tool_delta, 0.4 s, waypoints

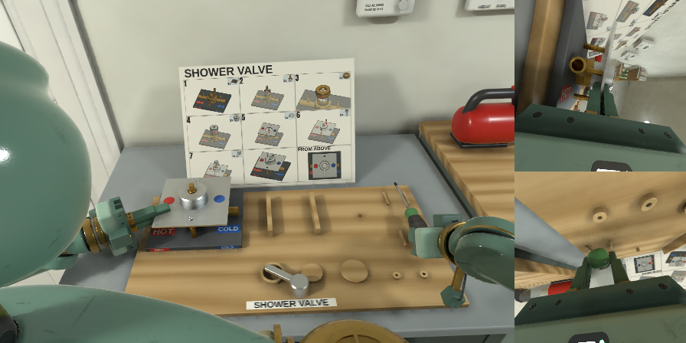R 297 546 471, 0 69 73, -100 0 0, 32. L -218 523 542, 90 0 43, 0 -100 0, 4. Base. Camera 599, -3 62 78, 100 5 0

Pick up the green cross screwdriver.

R440546452513516515468 L500501500500500500496 B500500500
